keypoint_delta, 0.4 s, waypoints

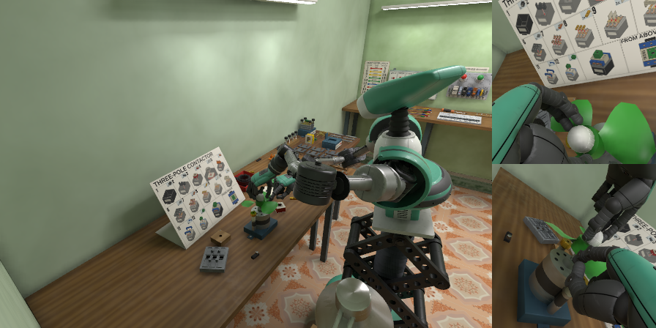R 119 671 981, -37 91 -19, -80 -42 -44, 0, tips 33 78 94, 29 110 121, 5 40 64, -10 37 59, -22 37 54. L 37 606 927, 1 100 2, 100 -1 -4, 36, tips 15 -21 125, 24 -72 126, 6 -72 126, -10 -40 66, -21 -39 60. Base. Camera 1578, -2 44 90, 100 4 0

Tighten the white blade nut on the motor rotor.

R501500500t500501499i500500500m500500500r500500500l500500500 L499501501482500546517500448t499500500i499499500m500500500r500500500l500500500 B500500500
